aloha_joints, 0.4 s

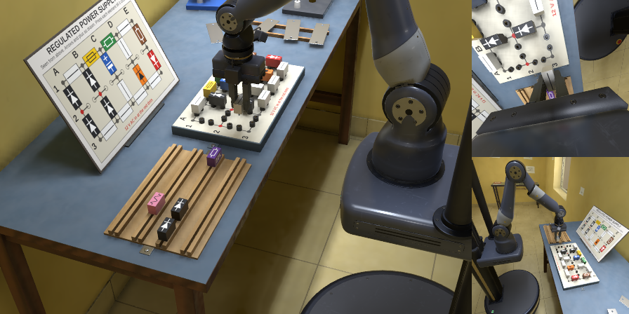R joints 6 28 99 0 53 85, 450 -37 102, -1 0 -100, -100 2 1, 19. Torso joints 520. Base. Camera 6 1090 909, 30 -72 -62, -94 -35 -4
[0.097, 0.486, 1.735, 0.004, 0.925, 1.488, 0.17, 0.520, 0.000, 0.000, 0.000]

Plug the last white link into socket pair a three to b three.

[0.231, 0.546, 1.775, -0.006, 0.827, 1.361, 0.09, 0.520, 0.000, 0.000, 0.000]
